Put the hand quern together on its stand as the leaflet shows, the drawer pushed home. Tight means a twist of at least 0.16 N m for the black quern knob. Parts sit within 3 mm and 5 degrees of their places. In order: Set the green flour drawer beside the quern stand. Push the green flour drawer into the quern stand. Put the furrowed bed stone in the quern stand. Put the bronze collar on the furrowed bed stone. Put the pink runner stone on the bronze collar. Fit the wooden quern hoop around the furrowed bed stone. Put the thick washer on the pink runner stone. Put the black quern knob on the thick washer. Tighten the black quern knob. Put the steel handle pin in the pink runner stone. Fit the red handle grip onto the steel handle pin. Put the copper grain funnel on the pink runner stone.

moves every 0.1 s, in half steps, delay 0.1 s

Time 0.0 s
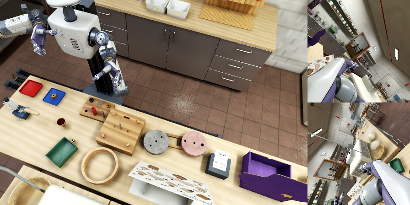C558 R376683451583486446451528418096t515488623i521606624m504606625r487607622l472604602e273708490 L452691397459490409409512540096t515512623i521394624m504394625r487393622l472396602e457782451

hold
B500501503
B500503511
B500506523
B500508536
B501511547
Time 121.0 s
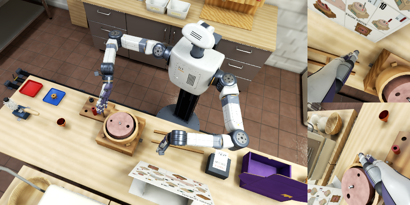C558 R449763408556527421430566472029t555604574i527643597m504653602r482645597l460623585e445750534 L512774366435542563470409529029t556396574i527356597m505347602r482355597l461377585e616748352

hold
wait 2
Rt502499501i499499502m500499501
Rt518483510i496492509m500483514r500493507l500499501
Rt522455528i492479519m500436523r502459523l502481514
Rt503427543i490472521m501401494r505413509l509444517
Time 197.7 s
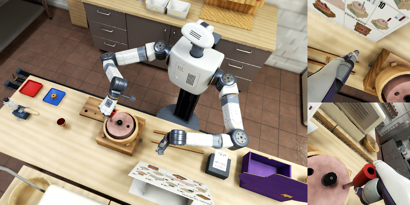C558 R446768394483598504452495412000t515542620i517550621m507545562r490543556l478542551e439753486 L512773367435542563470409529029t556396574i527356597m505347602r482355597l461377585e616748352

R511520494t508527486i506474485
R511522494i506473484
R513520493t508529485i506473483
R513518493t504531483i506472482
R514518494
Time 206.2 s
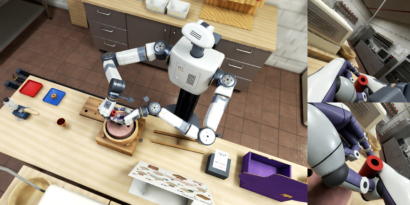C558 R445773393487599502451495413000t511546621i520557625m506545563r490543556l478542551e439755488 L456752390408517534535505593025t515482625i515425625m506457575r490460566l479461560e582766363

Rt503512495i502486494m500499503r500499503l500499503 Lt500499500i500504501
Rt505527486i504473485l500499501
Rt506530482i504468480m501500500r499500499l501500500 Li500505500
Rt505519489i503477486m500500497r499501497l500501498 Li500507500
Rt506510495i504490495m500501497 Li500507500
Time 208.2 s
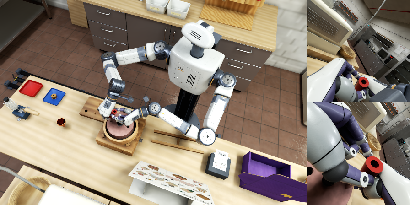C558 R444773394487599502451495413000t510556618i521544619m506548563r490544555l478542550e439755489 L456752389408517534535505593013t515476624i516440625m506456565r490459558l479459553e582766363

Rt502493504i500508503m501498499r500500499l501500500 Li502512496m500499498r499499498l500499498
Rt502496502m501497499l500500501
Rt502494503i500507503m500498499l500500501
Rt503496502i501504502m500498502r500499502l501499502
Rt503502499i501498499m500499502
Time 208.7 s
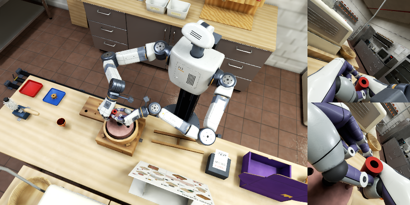C558 R445773394488599501451495413000t509548621i521553623m506545562r490543555l478542551e439755489 L456752389408517534535505593013t515476624i516440625m506455563r490458556l478458551e582766363

Rt503500501i500501500m500500499r499500500l501500500
Rt504512494i502489494m500501500r499500500l500500501
Rt503503499i500497498m500501499r500501499l500500499
Rt503512494i500488494m500500501r500500501l500499500
Rt504520488i499477487m500499501l501500500
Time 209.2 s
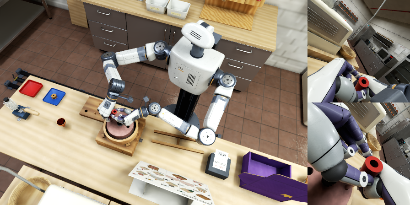C558 R444773394488599501451495413000t511553619i526552622m506546563r490543556l478542551e439755489 L456752389408517534535505593013t515476624i516440625m506455563r490458556l478458551e582766363

Rt505524485i499474484
Rt504519489i499476485r500500499
Rt505513494i504490494m500500499r500501498l500501499
Rt505506498i503498499m500501498l499501498
Rt504499502i502506502r500501498
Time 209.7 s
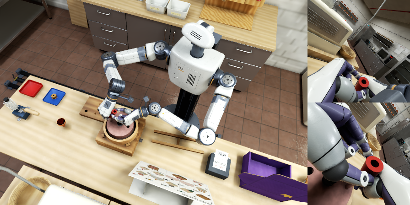C558 R444773394487599501451495413000t509557617i520542617m506547562r490544555l478542550e439755489 L456752389408517534535505593013t515476624i516440625m506455563r490458556l478458551e582766363

R503498497t502496503i501506502m500500499r500500499
R497496500t500488505i498510504m500500502r500499502l500500502
R480488506t500479506i498516506m500496508r500496506l501498506
R460476514t500476506i498517506m500497508r500497507l502497509
R452456517503492500500t501480505i499514504m500499507
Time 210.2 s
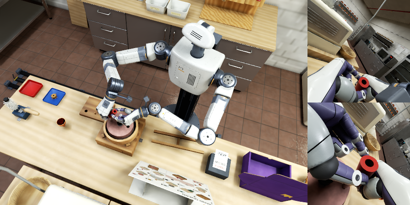C558 R439770396487599502452495412002t510535625i519560624m506544569r490540561l479540557e438754491 L456752390408517534535505593013t515476624i516440625m506455563r490458556l478458551e581766364

R457430517503476497500t501491502i499506502m500500506r500500503
R470406513501458493500t502498500i499501501m500499505r500500502
R487392507501440490500i498500501m500499503r500500502l500500501
R496388504503430489500t502501499r500500502
R500394503503430489500t502501500i498499500r500500502 Lt503489498r500499500
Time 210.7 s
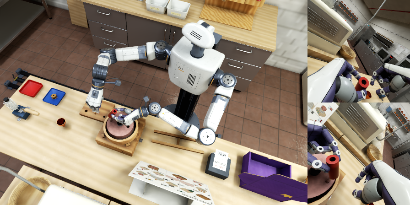C558 R433748398493600500489499401007t512531625i517563625m506544574r490540564l479540559e437745490 L456752390407517534535505593013t515476624i516440625m506455563r490458556l478458551e581766364

R500412503501440490500r500500502
R501436501501456493500
R501462501501472496500t501500499
R500482500
Ri499500500
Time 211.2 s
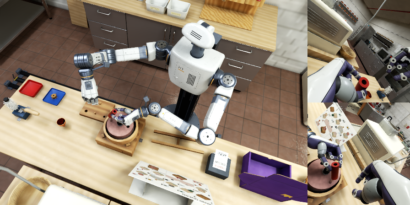C558 R434733398499600500524500403006t514532624i516562625m506544574r490540566l479540559e439738481 L456752389407517534535505593013t515477624i516440625m506455563r490457556l478458551e581766364

Rt501500500
hold
Rt501500500i500501500
Rt500491502i500511502m500501508
Rt500476503i502525503m499512532
Rt500463500i505536500m497540547
Rt501466497i507531497m498553539
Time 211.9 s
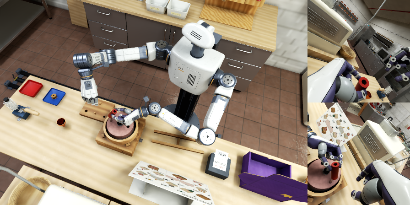C558 R433733398499600500524500403033t514516627i516581628m505548597r490540566l479540559e439738481 L456752390407517534535505593013t515477624i516440625m506455563r490457556l478458551e581766364

Rt501478496i506519496m501549518
Rm502528503
Ri502502499
hold
Rt500506502i501495501m501496500 L500496500499500496500
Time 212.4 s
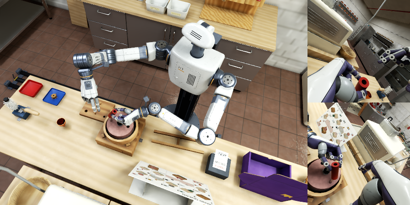C558 R433733398499600500524500403096t515488623i523603625m506606625r490540566l479540559e439738481 L456752389407517534535505593013t515477624i516440625m506455563r490457556l478458551e582766364

Rt500509501i500497500 L496490501497500486500
Rm500495500 L489484503494500475500
Rt499505500m500496500 L483478506493500465500e468406493
Rt499504500m500496500 L477480506492500460500e463400500
Rt500506500i501506498m500495500 L475480506493500459500e459404510
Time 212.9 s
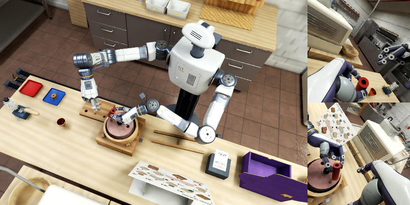C558 R434733398499600500524500403085t515497624i523595627m506599625r490540566l479540559e439738481 L453750390412535533536502593013t515477624i516441625m506455563r490457556l478458551e576750362

Rt500505500i501508498m500495500 L476484507493500462500e456416518
Rt500505500m500495500 L480486506493500467500
Rt500505500i500506498m500495500 L486490503494500475500
Rt500505500m500495500
Rt500504500m500495500
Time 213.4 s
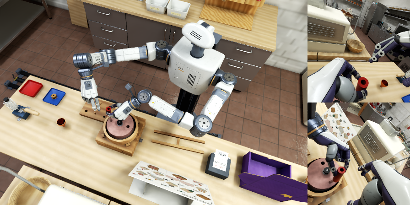C558 R433733398499600500524500403076t515505624i524602626m506591625r490540566l479540559e439738481 L449748391426560530536497593014t516477624i516441625m506455563r490457556l478458551e567735366

Rt500504500m500495500
Rt500504500m500495500
Rt500504500m500495500
Rt500504500m500495500 L499500501
Rt500503500m500495500 L497500503
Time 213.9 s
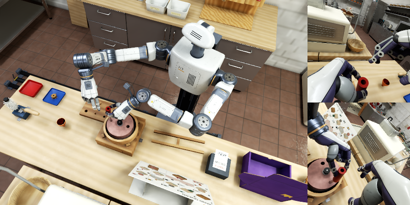C558 R434733398499600500524500403066t515511624i523600626m506584625r490540566l479540559e439738481 L449748391426560530536497593014t516477624i516441625m506455563r490457556l478458551e568735366

Rt500503500m500495500
Rt500503500m500495500
Rm500495500
Rt500503500m500495500
Rt500497500m500495500
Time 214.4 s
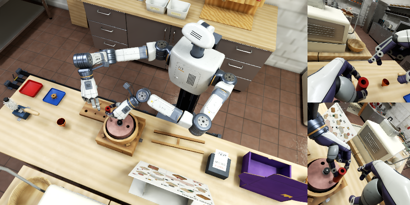C558 R434733398499600500524500403057t515515624i523600626m506576626r490540566l479540559e439738481 L448748391426560530536497593014t516477624i516441625m506455563r490457556l478458551e567735367

Rm500495500
Rm500495500
Rm500495500
Rm500495500
Rm500494500
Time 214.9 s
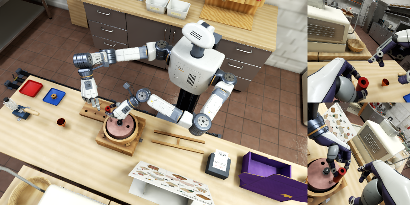C558 R434733398499600500524500403056t515513624i523600626m506568626r490540566l479540559e439738481 L448748391426560530536497593014t516477624i516441625m506455563r490457556l478458551e567735367

Rm500494500
Rm500494500
Rm500494500
Rm500494500
Rm500494500
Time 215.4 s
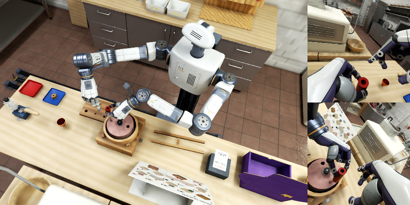C558 R434733398499600500524500403052t515512624i523600626m506559626r490540566l479540559e439738481 L448748391426560530536497593014t516477624i516441625m506455563r490457556l478458551e567735367

Rm500494500
Rm500497500
R504500499t501515498i500496501m500494496r500500499l500500499 L499500501499500499500
R516504496t500505500i500499499m500498499r500499500l500499500 L494500506494500489500
R528508492t500505500i500500499r500500501 L490500507490500482500
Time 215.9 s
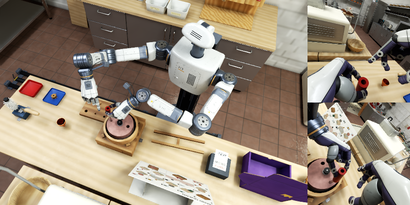C558 R434733398499600500524500403039t515519624i523597627m506550624r490540566l479540559e439738481 L448748391426561530536497593014t516477624i516441625m506455563r490457556l478458551e566734367

R535510490t499502501i500503498r500500501 L487500510489500477500e470458527
R537510489500500497500i501504498m500500501 L489504508489500480500e479452524
R534512489t500504500i501504498 L494508506493500487500e487466515
R530514490t500505500i501504498 L500514500499500496500e500486503
R524516490t500505500i501509498e499502504 L503514497501500501500t499488497
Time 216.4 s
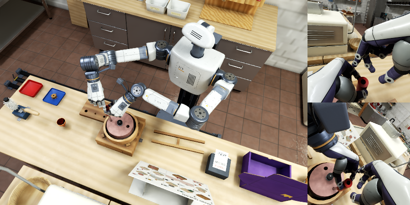C558 R443735396500600500523500403034t515523625i522594628m506551625r490540566l478539559e439740480 L447748393436573524535499594013t518477625i516441625m506455563r490457556l478458551e562726372

R521520490t500505500e500506503 L503512494501500504500
R517518494t500505500 L504508496503502506500
R516516496t500504500i504506498 L503504497504502504500
Rt500504500
R507508499t500504500 L499496501
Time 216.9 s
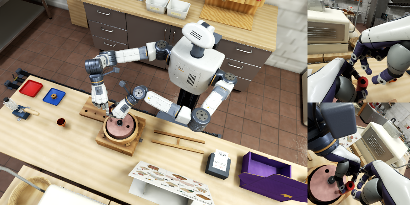C558 R446739394500600499522499402029t515531625i519598626m506551625r490540566l478539559e439742481 L448751392433570526534498594013t516477624i516441625m506455563r490457556l478458551e565728369

Rt500504500
R506504500t500504500
Rt500504500
Rt500504500
Rt500504500
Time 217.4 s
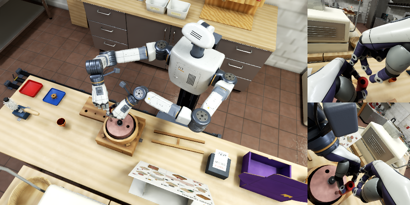C558 R446739394500600499522499402022t515537625i519598626m506550625r490540566l478539559e439742481 L449751392433570526534498594013t516477624i516441625m506455563r490457556l478458551e565728369

Rt500504500
Rt500504500
Rt500508497i504501500m500496498r500500499
Rt503527486i503489502m499487492r500500497l501501498
Rt499502500i504503499m500500499r500500499l501500500
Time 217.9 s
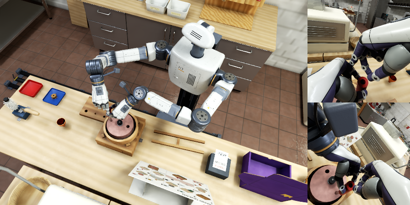C558 R446739394500600499522499402016t516543624i519597627m506550625r490540566l478539559e439742481 L449751392433570526534498594013t516477624i516441625m506455563r490457556l478458551e565728369

Ri505503499m501501501r500500501l500500501
Ri505506498
Ri505504498
hold
Ri504504498
R503500500t497495501i504507498m500503501
R500492500t498498500i504506499m500502501r500500498l501501498
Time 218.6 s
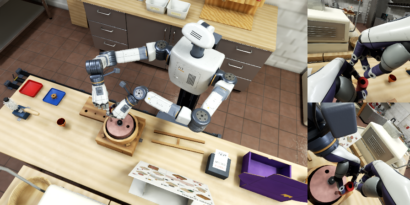C558 R446739394500600499522499402008t518548623i519596627m506546624r490540566l478539560e439742481 L449751392433570526534498594013t516477624i516441625m506455563r490457556l478458551e565728369

R497486500r500500497l501500497
R497480500m500502501r500500497l501500497
R496478499r500500497l500500498
R493478499r500501498l500501498
R494486500r500501498
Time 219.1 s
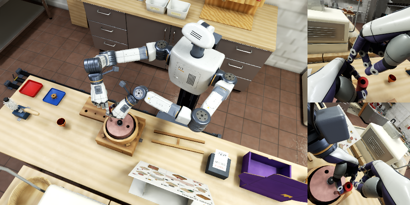C558 R445735394500600500523500403010t518549622i523601626m506546624r490540562l479539556e439739478 L448751392433570526535498594013t516477624i516441625m506455563r490457556l478458551e565728369

R497494500
Lt499488498
hold
hold
hold
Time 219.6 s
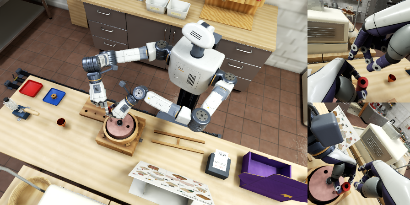C558 R445734394500600500524500403010t518549622i523601626m506546624r490541561l479540555e439738478 L448750392434570526535498594013t515477624i516441625m506455563r490457556l478458551e565728369

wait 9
Lt501488497
Rt497492503i500501500m501507503
Rt497475505i500502499m502528506r500500502l500500502
Rt496452504i500503499m501546505r500499503l500499504
Rt498449499i501504499m500550499l500499504
Rt500464496r500500502
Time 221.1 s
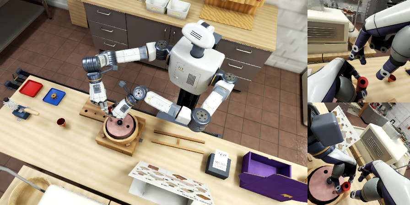C558 R445734394500600500524500403075t514507627i523603625m507590629r490540564l479539559e439738478 L448751392434570526535498594013t515477624i516441625m506455563r490457556l478458551e565728369

Rt501481496m499516496r500500502
Rm500506499
Rm500502499
hold
Rt500504501i500493501m500495500 L499500499499500499500
Rt500509501m500495500 L497500500499500496500
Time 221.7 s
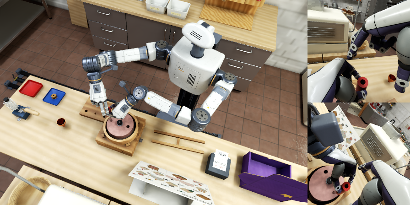C558 R445734394500600500524500403096t515488623i524605625m507606625r490540566l479539560e439738478 L448751392434570526535498594013t515477624i516441625m506455563r490457556l478458551e564728369

Ri500494500m500495500 L496500501499500493500
Rt499506500i500495500m500495500 L494502503497500491500
Rt499505500i500495500m500495500 L496502501499500493500
Rt500506500i500495500m500495500
Rt500506500i500495500m500495500
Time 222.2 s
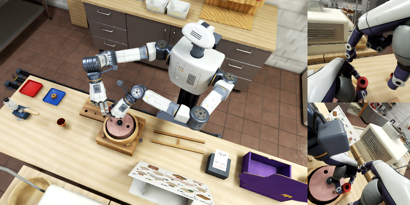C558 R445734394500600500524500403081t515499624i524594625m506597625r490540566l479539560e439738478 L447751392438574525535497594013t515477624i516441625m506455563r490457556l478458551e562726371

Rt500506500i500495500m500495500
Rt500506500i500495500m500495500
Rt500505500i500495500m500495500
Rt500505500i500495500m500495500
Rt500505500i500495500m500495500
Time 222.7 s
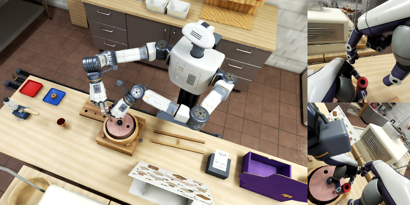C558 R445734394500600500524500403063t515509624i524585625m506589625r490540566l479539560e439738478 L447751392438574526535497594013t515477624i516441625m506455563r490457556l478458551e562726371

Rt500505500i500495500m500495500
Rt500504500i500495500m500495500
Rt500504500i500495500m500495500
Rt500504500i500495500m500495500
Rt500504500i500495500m500495500 Lt502488498
